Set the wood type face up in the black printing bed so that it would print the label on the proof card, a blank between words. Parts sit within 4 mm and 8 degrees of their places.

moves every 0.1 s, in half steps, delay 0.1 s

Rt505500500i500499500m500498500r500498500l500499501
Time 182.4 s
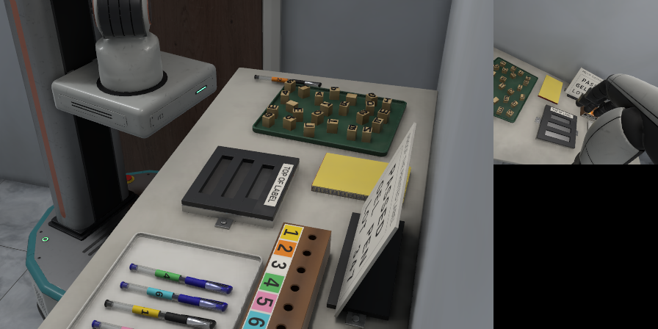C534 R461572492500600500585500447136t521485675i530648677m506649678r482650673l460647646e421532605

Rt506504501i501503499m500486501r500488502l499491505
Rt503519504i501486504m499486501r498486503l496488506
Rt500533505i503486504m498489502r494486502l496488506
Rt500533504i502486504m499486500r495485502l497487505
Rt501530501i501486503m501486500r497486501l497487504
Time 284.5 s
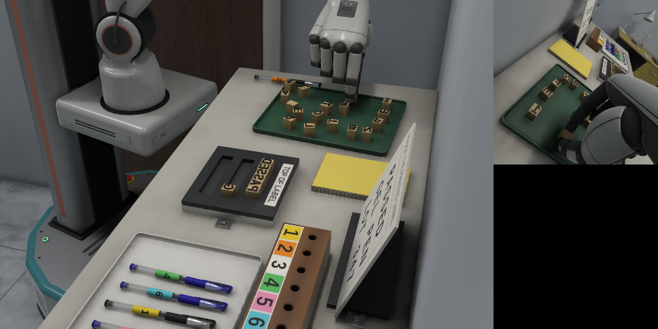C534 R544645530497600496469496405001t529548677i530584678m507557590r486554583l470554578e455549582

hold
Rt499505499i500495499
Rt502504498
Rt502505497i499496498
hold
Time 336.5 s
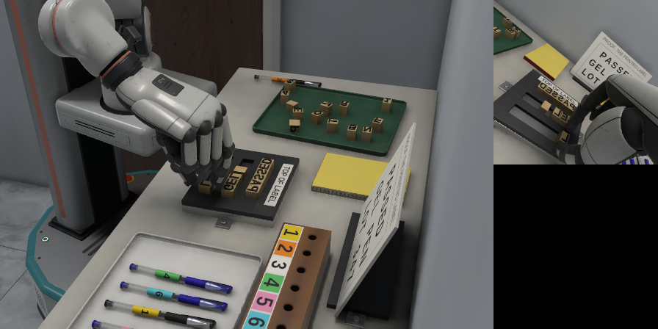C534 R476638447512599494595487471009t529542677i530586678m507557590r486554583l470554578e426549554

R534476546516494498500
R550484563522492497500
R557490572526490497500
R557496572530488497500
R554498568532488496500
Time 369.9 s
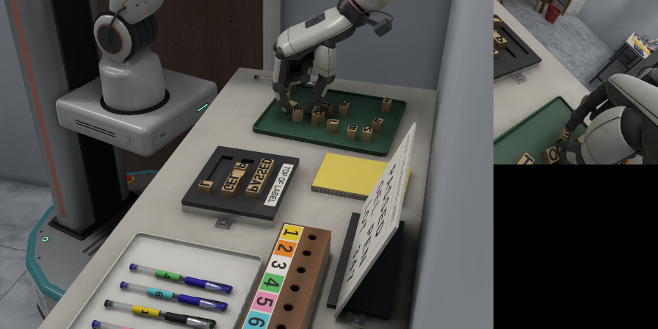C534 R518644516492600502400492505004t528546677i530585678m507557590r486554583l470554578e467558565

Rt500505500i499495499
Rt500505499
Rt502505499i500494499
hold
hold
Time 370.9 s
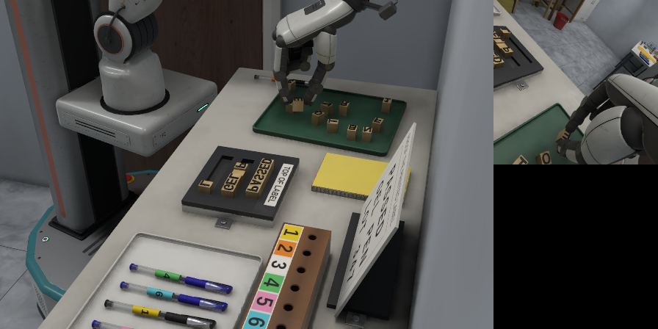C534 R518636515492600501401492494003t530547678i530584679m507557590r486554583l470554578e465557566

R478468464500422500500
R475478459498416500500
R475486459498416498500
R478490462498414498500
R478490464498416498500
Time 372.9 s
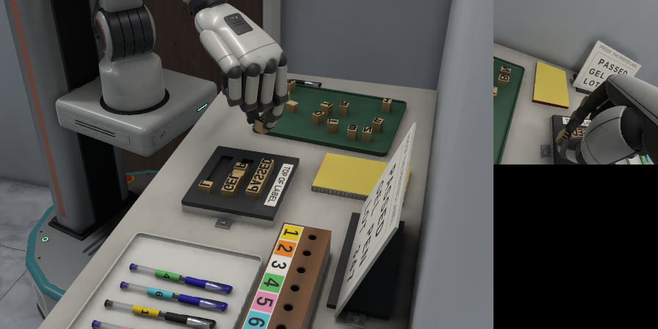C534 R498629476504600495572494431003t530547678i530584679m507557590r486554583l470554578e422543589

R480508462500462500500
R477510460500456500500
R480518464500458498500
R487524473502464498500
R492530487502474500500
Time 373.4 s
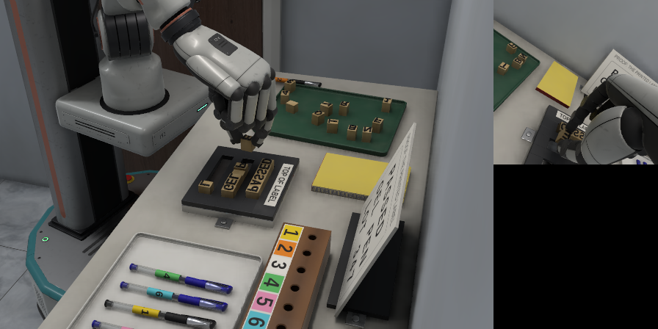C534 R493633465506600497592493462003t530547678i530584679m507557590r486554583l470554578e427544573

R495530494
R498520500
R498508502
hold
hold
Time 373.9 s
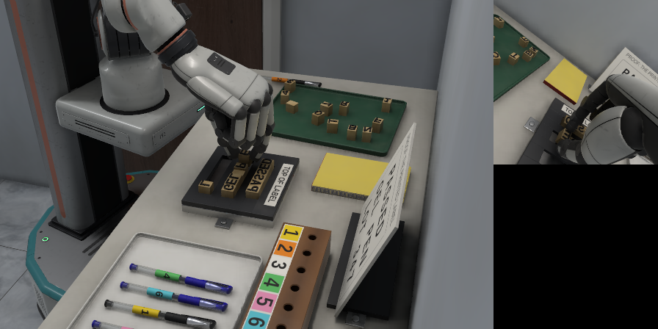C534 R492638464506600498595494469003t530547678i530584679m507557590r486554583l470554578e429546566

hold
hold
R500498502
hold
R500498502
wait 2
R498500500498496500500
R498502498496492502500
R498502498
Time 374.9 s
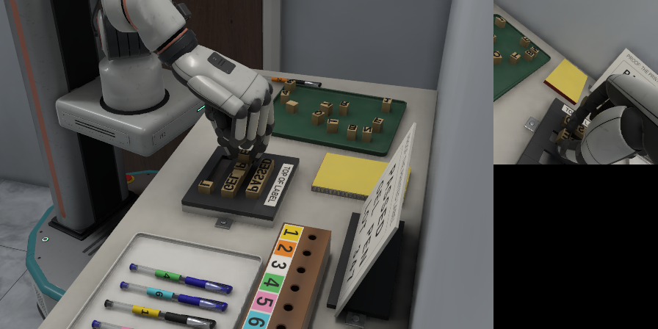C534 R492638464506600497596494471003t530547678i530584679m507557590r486554583l470554578e429546566

R500502500
R500502500500498500500
R500504500500498498500
R496504500497500492500
R492504501497500488500
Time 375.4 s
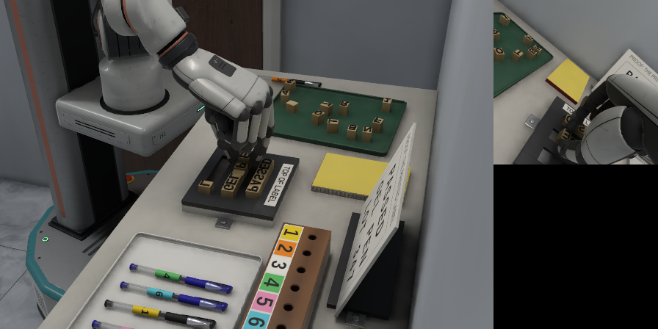C534 R492640464506600497596493474003t530547678i530584679m507557590r486554583l470554578e429546564

R494502501497500490500
hold
hold
hold
Rt502488499i501506500
Rt504488499
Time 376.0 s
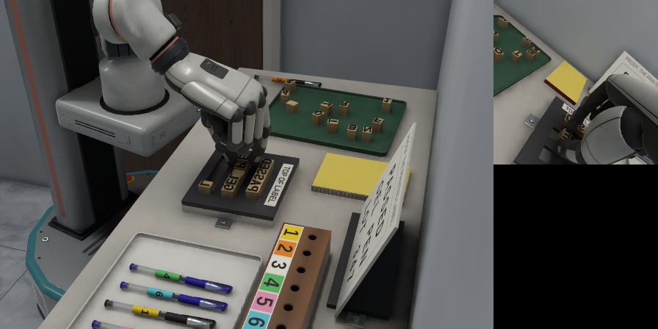C534 R491640463511599495596488474003t530547678i530584679m507557590r486554583l470554578e428546565

Rt505487499
Rt500497500i500501499
Rt497504500i499499499
Rt496506501i499496500
Rt498505500i499497500
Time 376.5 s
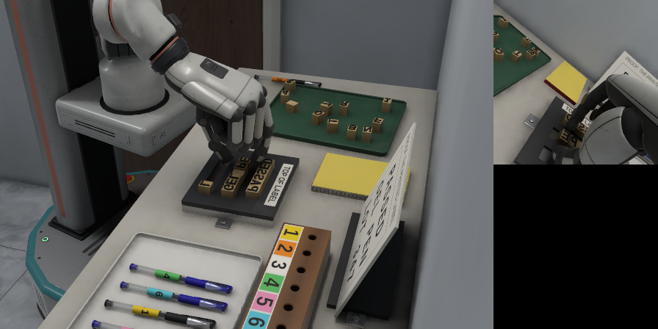C534 R491640463511599495596488474016t532536677i530588677m507557590r486554583l470554578e428546565

Rt498503500i500499500
hold
hold
R500496500t500501500
R500490500t500501500
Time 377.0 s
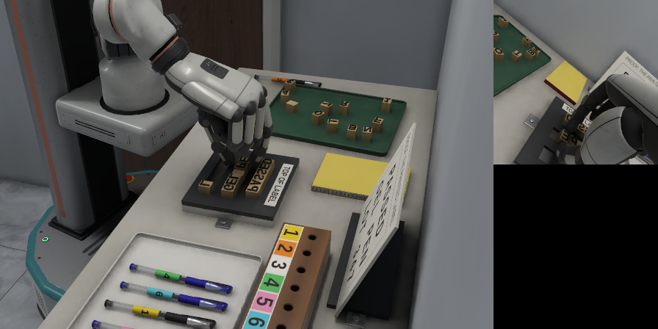C534 R491640463511599495596488474010t529541677i530586678m507557590r486554583l470554578e428546565

R500478502
R504466504500496502500
R528464515500480502500
R558470530500464502500
R583480541500444504500
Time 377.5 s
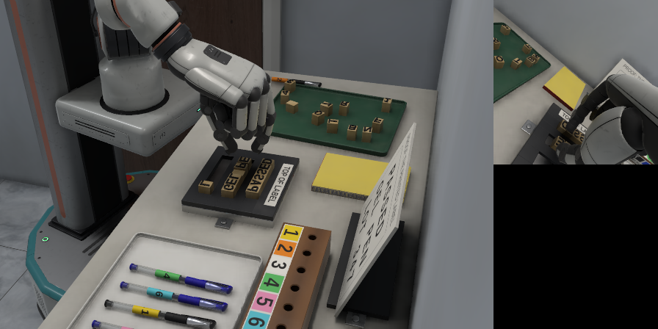C534 R494634465511599496597488480009t529541677i530586678m507557590r486554583l470554578e428546565

R598488547501428506500
R602496547503420506500
R600498549503418506500
R596500547500418504500
R598500547498418504500
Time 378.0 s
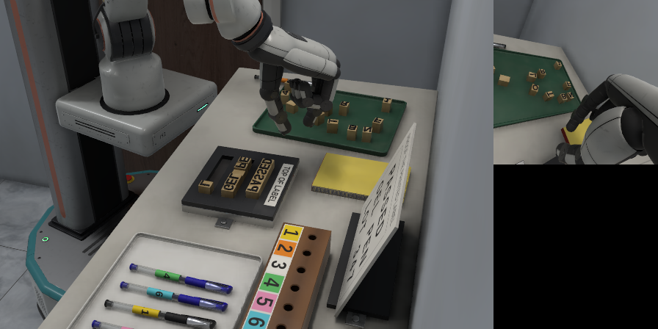C534 R519631477506600501590494544009t529542677i530586678m507557590r486554583l470554578e442554549

R596504547497424506500
R592508548495430509500
R579512543493442507500
R567516537494456505500
R547520527496470502500
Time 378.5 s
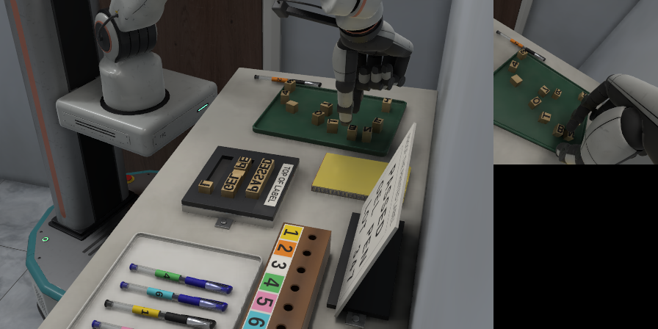C534 R543632489500600497542503591009t529542677i530586678m507557590r486554583l470554578e466574537

R530524517498480502500
R511514507500490500500
hold
R498498502
hold
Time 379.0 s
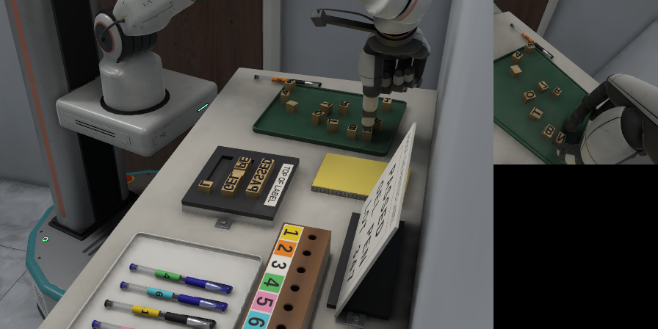C534 R551637492499600495526505597009t529542677i530586678m507557590r486554583l470554578e475583535

Rt499502500i500502500
hold
Rt500502500
Rt500501500
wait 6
R498512500508500497500
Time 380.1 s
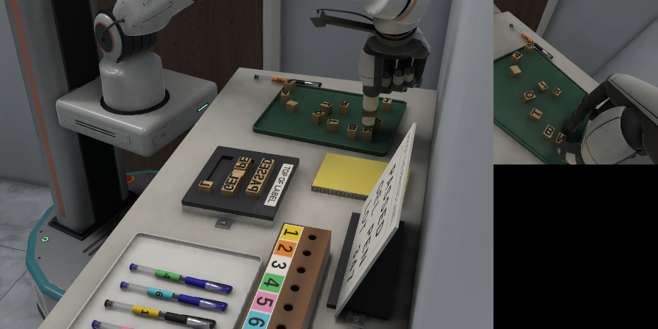C534 R551637493499600495526505596007t529544677i530588678m507557590r486554583l470554578e475582535

R498524500514500496500
R498528498510500497500
R500522500
R498514500
R498510500
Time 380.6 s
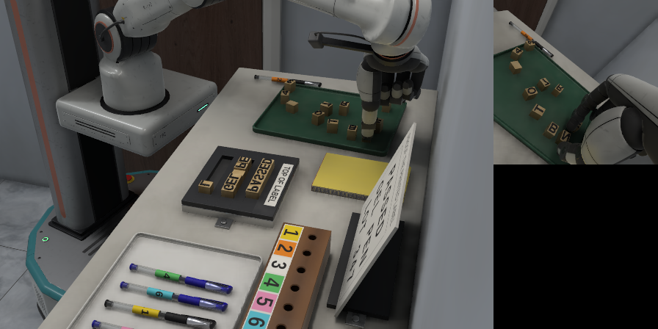C534 R551643493501600502526498597007t529544677i530588678m507557590r486554583l470554578e475585533

hold
R498502502
hold
hold
hold
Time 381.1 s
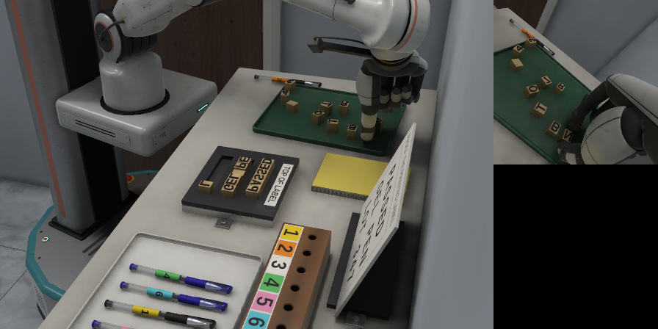C534 R551644493501600501526498597007t529544677i530588678m507557590r486554583l470554578e475585533

Rt500503500i500496500
hold
R498498500t500503500
Rt500503500i500498500
Rt500504499
Rt500505499i501497500
Rt499505498i501496500
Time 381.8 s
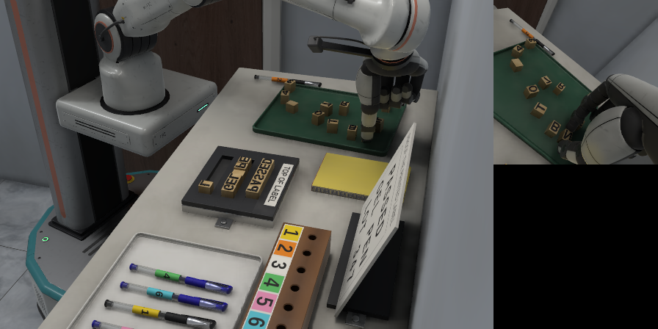C534 R551644493501600501526498597003t529547677i530585678m507557590r486554583l470554578e475585533

Rt500505498i500495499
Rt502504498i499494498
hold
hold
hold
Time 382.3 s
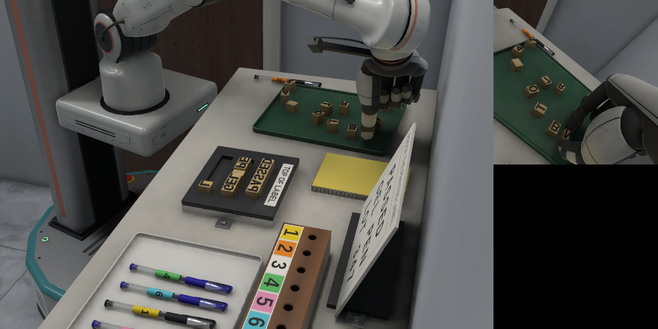C534 R551644493501600501526498597002t529547676i530584679m507557590r486554583l470554578e475585533

R498482502492500501500
R496464502488502503500
R486444500492514503500
R471440489498528500500
R447450480502540498500
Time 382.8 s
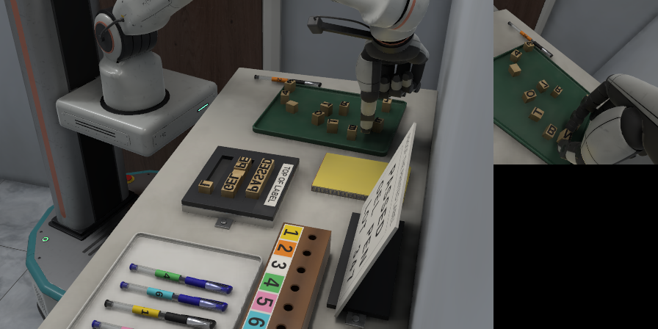C534 R550637492499600496530504595003t530547676i530584678m507557590r486554583l470554578e473580536

R432470472506550495500
R422480467506558495500
R415486465507568493500
R410492466505574491500
R407496464501578494500
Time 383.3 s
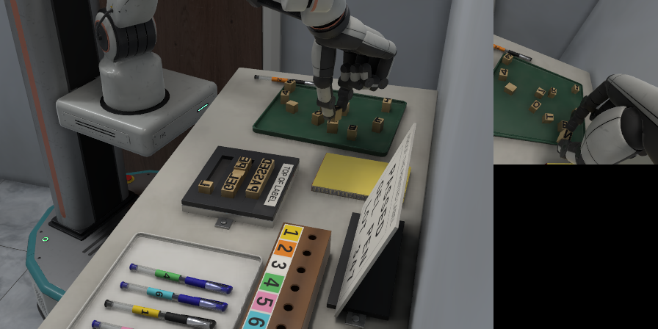C534 R532629485501600501573499569003t530547676i530584678m507557590r486554583l470554578e452561543

R407498464500580496500
R405500465500580496500
R405504465498578496500
R408508466496570498500
R420516471496556500500
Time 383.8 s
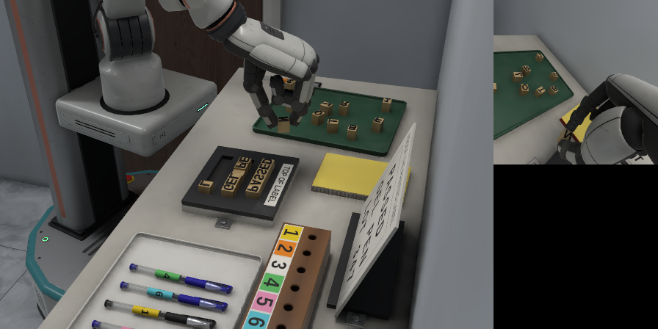C534 R507629474506600500600494500003t530547676i530584678m507557590r486554583l470554578e432547563

R443526478496540500500
R464534486496526500500
R483534494498512502500
R494526499
hold
